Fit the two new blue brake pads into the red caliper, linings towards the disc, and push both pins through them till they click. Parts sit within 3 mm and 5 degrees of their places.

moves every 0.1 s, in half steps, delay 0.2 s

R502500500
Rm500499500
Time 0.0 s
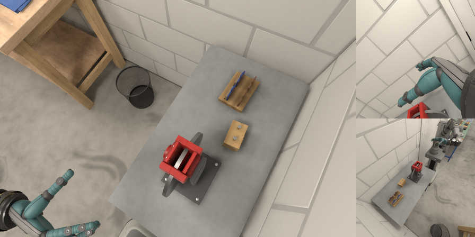C569 R449591248584506554554504416081t513490603i518589604m503590605e397580168

Ri498500500m500484499
Ri496500500m500463488
Ri496500500m501453468
Ri497500500m502464463
Rm501484473
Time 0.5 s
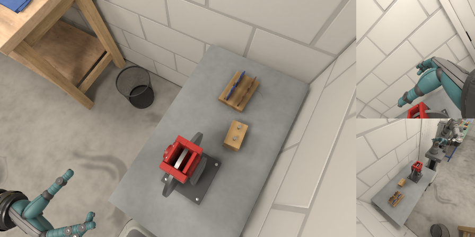C569 R449591248584505554554504416069t513490603i515589604m504553593e397580168

hold
Rm500498494
Rm500499495
R504490502500498502500t500506501i500495501
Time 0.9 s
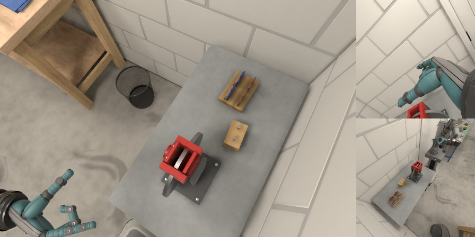C569 R449591248584505554554504416061t513489603i513589604m505537566e397580168

R506474506500496504500t500511501i500489501
R507450516499486514500t500512501i500488501
R511428527499472526500t500513500i500487500
R516416545494456532500t500512500i500487500
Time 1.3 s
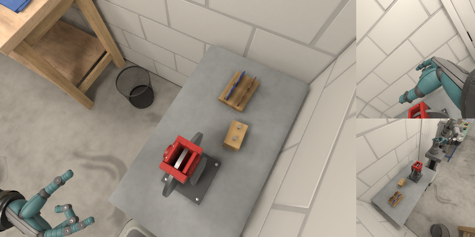C569 R449588249582508556556505417046t513499605i513579605m505536562e399579167

R520414567490442532500t500512500i500488500
R523434589481434519500
R524460605474430505500t501514498i501488498m501500499
R527504598467434488500t500499500i500498500m501500500
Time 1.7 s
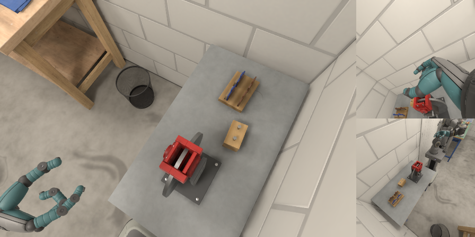C569 R451574260559525577577513437025t513512605i513565605m505536562e413576164

R528544578461438476500t500502500i499498500
R525570547458446466500t500508499i500492499
R521578521454450459500t502529491i503473490m500500498
R520578505450458457500t500503500i500498500m499500500
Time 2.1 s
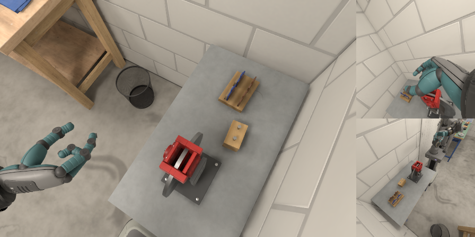C569 R455579275531539587595493469017t513518604i513559605m506536562e415575164

R518574497446462455500t499492502i499510503
R516568495444468455500
R514562495442472455500
R512558497444476459500
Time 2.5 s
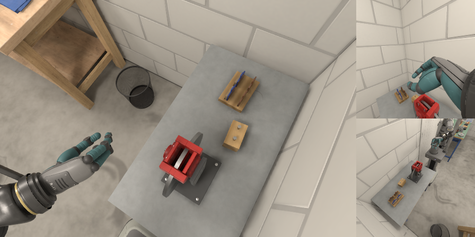C569 R457593275524558578593463499013t513521604i513557605m505536562e409576160

R510558501446480461500
R508554504458486470500
R508548506471492480500
R508534506486496491500
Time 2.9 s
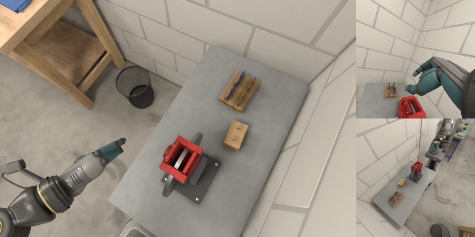C569 R459603274531574559580446526017t512518605i513560606m505536562e412576161

R506520502494498498500
hold
hold
hold
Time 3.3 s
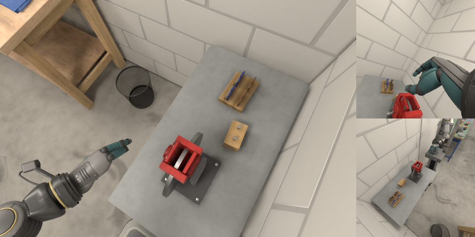C569 R460608275533577555577444531017t512518605i513560606m505536562e414575162

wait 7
R504500500
hold
hold
hold
hold
B500504496
B500510491
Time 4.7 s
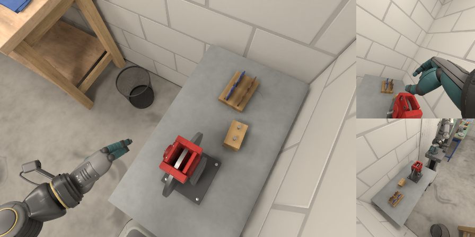C569 R460608275533577555577445531017t512518605i513560606m505536562e414575162

B500517484
B499524477
B499531470
B500538464
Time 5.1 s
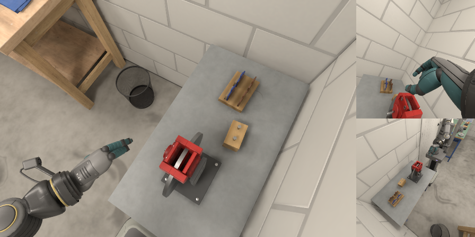C569 R460608276535577554579445527017t512518605i513560606m505536562e409575165

B501544459
R502500504 B501549453
B500554448
B501559444
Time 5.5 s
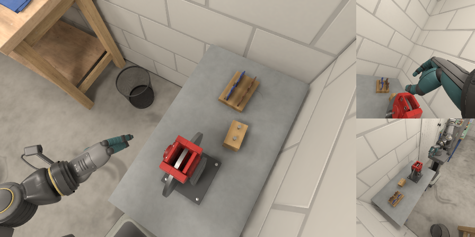C569 R460608279541577549581445518017t512518605i513560606m505536562e397575175

B501564440
B502568436
B502571433
B502573430
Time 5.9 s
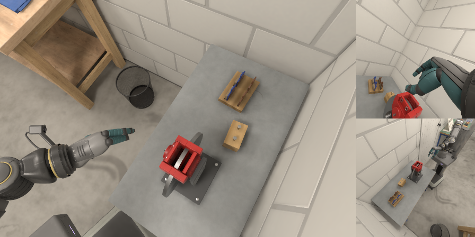C569 R461608283549577542583445504017t512518605i513560606m505536562e381575192

B502575428
B502577427
B503577427
B503577427
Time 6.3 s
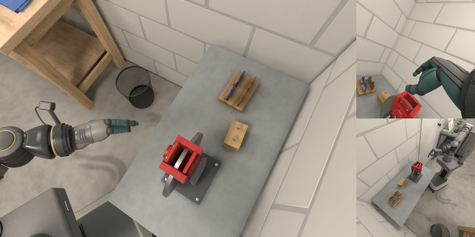C569 R463608289557577531582445487017t512518605i513560606m505536562e366575215

B503576427
B502575428
B502573430
B502571433
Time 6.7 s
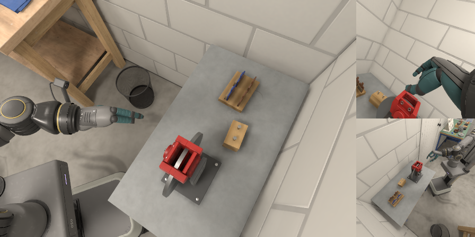C569 R466608294562577518578445470017t512518605i513560606m505536562e356575242

B502568436
B501564440
B501559444
B501554449
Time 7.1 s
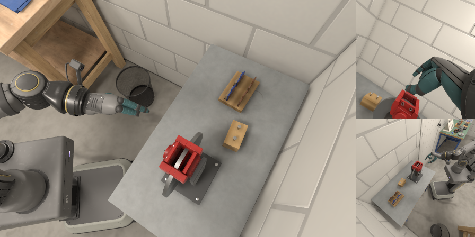C569 R469608298564577507571444456017t512518605i513560606m505536562e352575267

B501548454
B500543459
B500537464
B500531471
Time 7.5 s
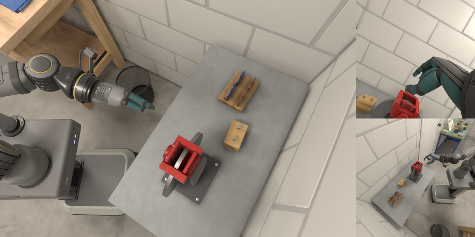C569 R473608300564577498564445447017t512518605i513560606m505536562e352575285

B500524477
B499517484
B499509491
B501505497
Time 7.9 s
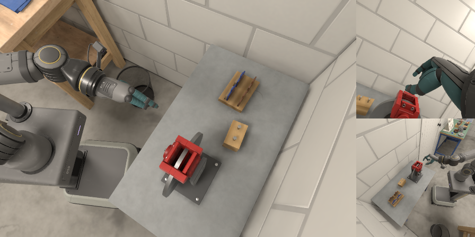C569 R474608301564577493560445443017t512518605i513560606m505536562e353575295

B507509500
B515520500
B524532500
B531542500
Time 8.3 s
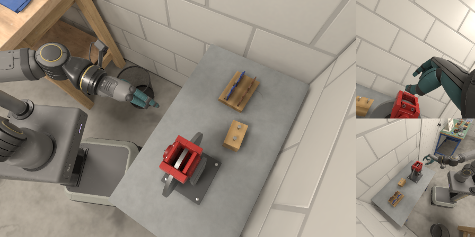C569 R477608303564576493560445442017t512518605i513560606m505536562e356575299

B535548500
B536550500
B535549500
B532544501
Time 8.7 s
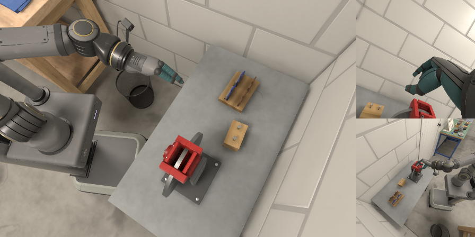C569 R493608321564577493560445442017t512518605i513560606m505536562e371575316

B526536500
B519525500
B510513500
hold
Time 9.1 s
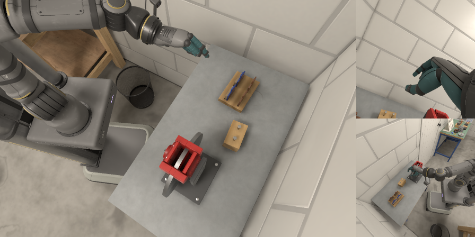C569 R506608335564577493560445442017t512518605i513560606m505536562e384575330

hold
hold
hold
hold
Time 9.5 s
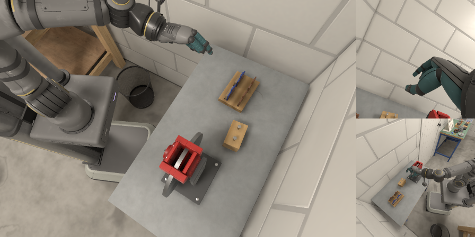C569 R507608336564577493560445442017t512518605i513560606m505536562e385575330

hold
R512510499500498500500
R526524497498494502500
R544548492492482508500
R557568485483470513500
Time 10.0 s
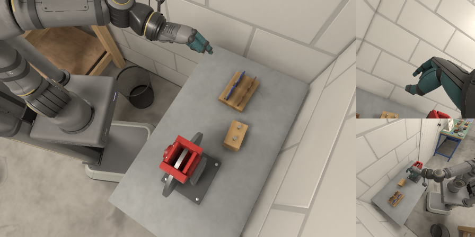C569 R508609336564577493560444443017t512518605i513560606m505536562e387575329

R563590485473456517500
R562608493467446518500
R558618509461440518500
R555622519459438518500
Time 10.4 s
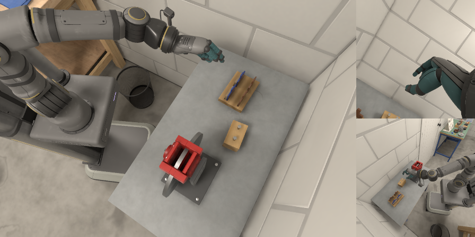C569 R517621334559581496574444462017t512518605i513560606m505536562e399577320

R550620531455440516500
R546618535451440511500e593556449
R540612540447442509500e586558465
R536606540446444507500e579558482
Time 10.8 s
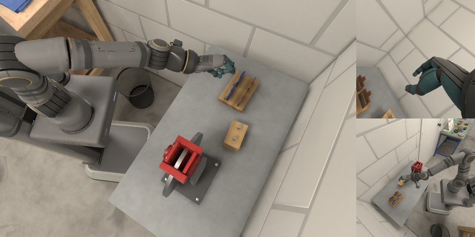C569 R526642338551586494586449505017t512518605i513560606m505536562e415584310

R532596540444448507500e568550508
R530590538443450509500
R526584535441450509500
R522580533443452509500
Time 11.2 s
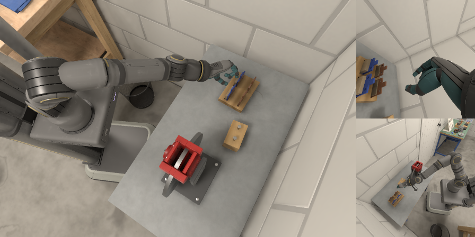C569 R533661344551584483579462548017t512518605i513560606m505536562e428593309

R518576531445456509500
R514570529451464509500
R511558521466474506500
R507544512482486503500
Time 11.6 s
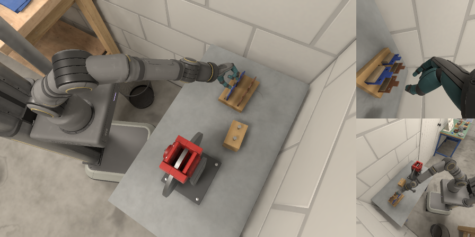C569 R537675349552579469563489577017t512518605i513560606m505536562e435599322

R504528502492494502500
hold
hold
hold
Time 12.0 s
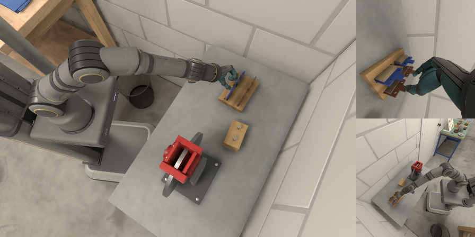C569 R538683352554577464555500583017t512518605i513560606m505536562e437602326

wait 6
R500498500
R498498500
hold
hold
R500498498
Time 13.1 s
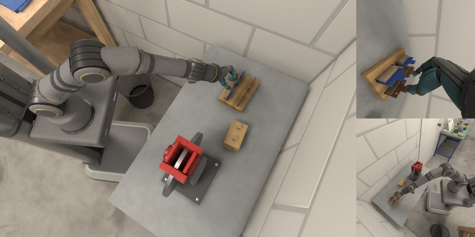C569 R538683352554576464555500583017t512518605i513560606m505536562e437602326

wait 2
R500508500502502500500
R502520500502504500500
R502530498
R502534498
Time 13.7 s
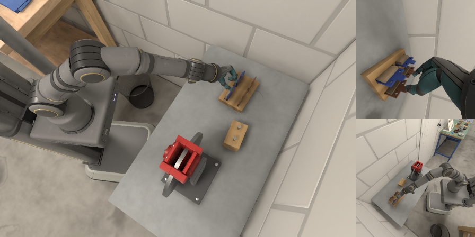C569 R538684352553577464556500583017t512518605i513560606m505536562e438603326

R500532498
R500524498
R498514500
hold
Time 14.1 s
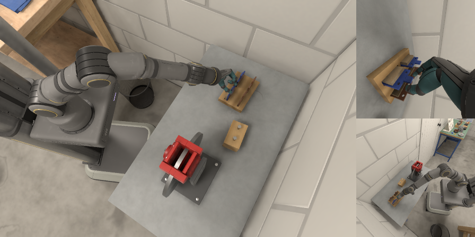C569 R538690352553577464557500582017t512518605i513560606m505536562e440606324

hold
hold
Rt500504500i500496500
Rt500507500i500493500
hold
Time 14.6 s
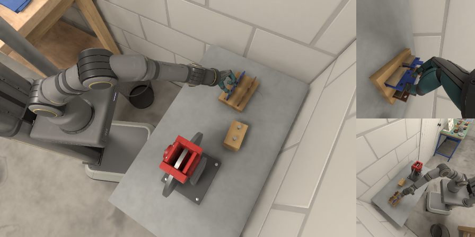C569 R538690352553577464557500582016t512519605i513559606m505536562e441607324

Rt500506500i500493500
Rt501505500i501493500
Rt500501499i500496499
Rt501506498i501493497
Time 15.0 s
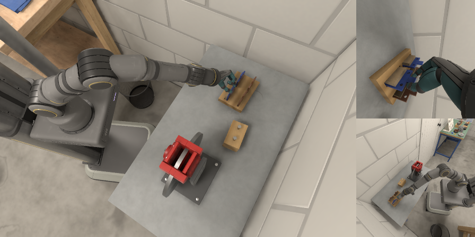C569 R538690352553577464557500582007t512524605i513553606m505536562e441607324

Rt501511496i502489495m500500498
R500496498t501515495i502486495
R500486498m501500497
R500472498t501514496m501500497
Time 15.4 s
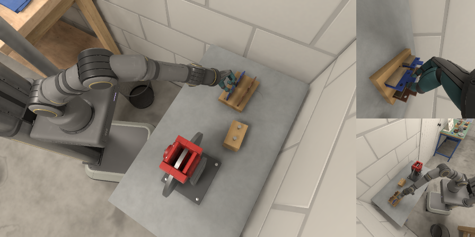C569 R538690352553577464557500582006t513525604i513551605m505536561e441607324

R500456498
R500442500m500500497
R498420500
R498402498
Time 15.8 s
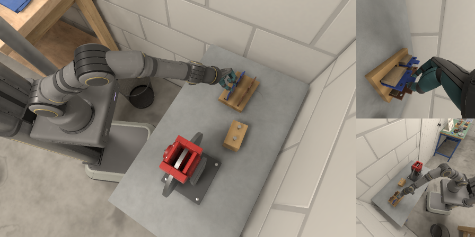C569 R538684352553577464557500582006t513525604i513551605m506537558e438603326

R493386486m500500497
R488382469500498500500
R477386447500496500500e444446495
R468398428500494500500
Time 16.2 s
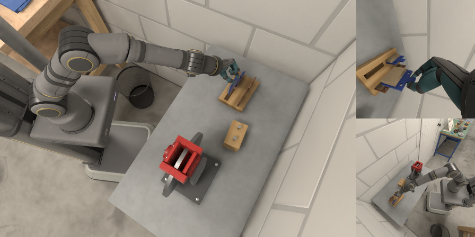C569 R537667350553577464556499583006t513526604i513551605m506537554e430594332

R461408416500494500500m500501499
R457414410500494500500
R455420405500494500500
R453424405500494500500
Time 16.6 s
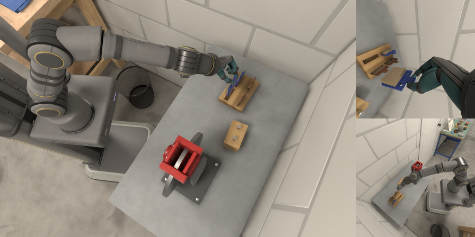C569 R531650337555577466553499585006t513526604i513551605m506537553e420585326

R449428403
R447430401500496500500
R445434401
R445436399
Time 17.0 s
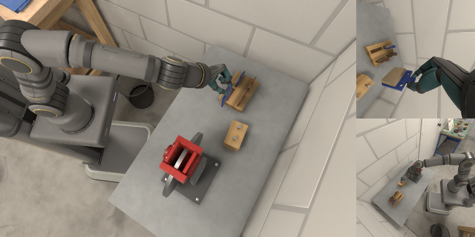C569 R522637321556576468551499586006t513526604i513551605m506538553e409580321

R443440399498498502500
R441444399
R438448396
R436452396500502500500
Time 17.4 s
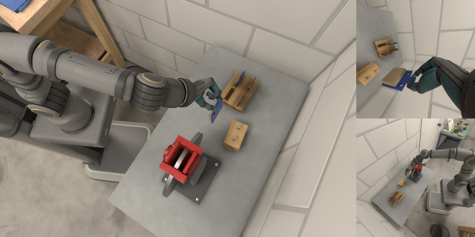C569 R512626303556576468549500587006t513526604i513551605m506538553e401577318

R434458396
R433466398
R437478404500502500500
R443492415
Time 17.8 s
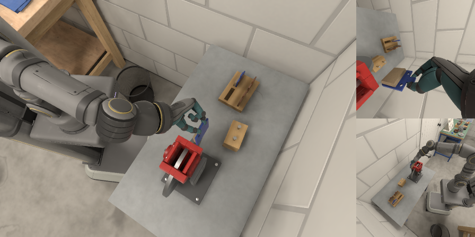C569 R500619286556576468550500587006t513526604i513551605m506538553e396576316

R459508440
R474516463
R489516483
hold
